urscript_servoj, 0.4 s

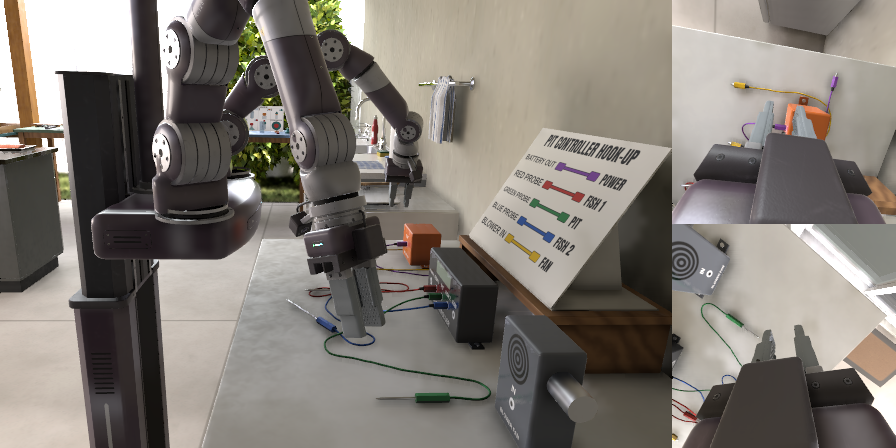R joints 49 15 20 118 12 10 -18, 319 -475 173, 23 -21 -95, -68 -73 0, 30. L joints 6 36 18 82 -30 45 104, 511 314 153, 0 36 -93, 100 -3 -1, 30. Torso joints 781. Base. Camera 244 -1027 444, 7 96 -26, 100 -6 3
servoj([0.8551, 0.2556, 0.3419, 2.0607, 0.2180, 0.1668, -0.3134]) # right
rq_move(174) # right
servoj([0.1037, 0.6293, 0.3221, 1.4375, -0.5225, 0.7860, 1.8181]) # left
rq_move(174) # left
set_torso([0.781])
set_base([0.000, 0.000, 0.0000])

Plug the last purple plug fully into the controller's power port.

servoj([0.8626, 0.2472, 0.3484, 2.0619, 0.2377, 0.1675, -0.3387]) # right
servoj([0.1028, 0.6167, 0.3262, 1.4497, -0.5257, 0.7814, 1.8233]) # left
set_base([0.095, 0.033, -0.0041])
